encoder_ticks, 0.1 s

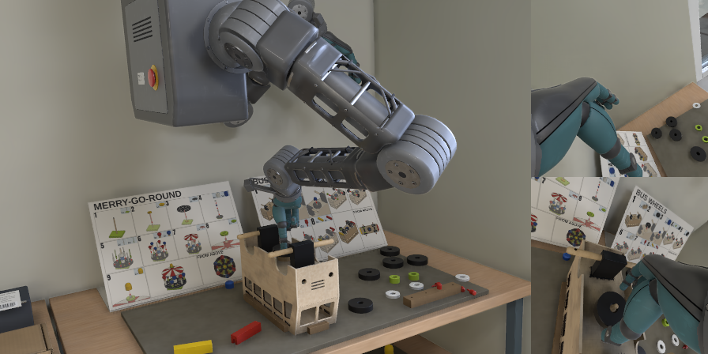R joints 44 35 -106 129 6 -59 50, 212 29 190, 0 -1 -100, 49 87 -1, 47, tips 15 4 124, 15 89 125, 6 43 74, -10 40 66. L joints 49 34 -27 125 40 -115 44, 495 190 552, 0 0 -100, -100 0 0, 96, tips 15 12 123, 21 -106 124, 4 -106 125, -13 -107 122. Torso joints 580. Base. Camera -365 -1076 589, 43 88 -19, 89 -45 -6
2548,2447,844,3510,2122,1376,2619,47,15,4,124,15,89,125,6,43,74,-10,40,66,2611,2435,1743,3474,2506,738,2548,96,15,12,123,21,-106,124,4,-106,125,-13,-107,122,580,0,0,2048

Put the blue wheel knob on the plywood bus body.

2552,2448,849,3525,2129,1362,2616,47,15,3,124,15,89,125,6,43,74,-10,40,66,2611,2435,1743,3474,2506,738,2548,96,15,12,123,21,-106,124,4,-106,125,-13,-107,122,580,0,0,2048
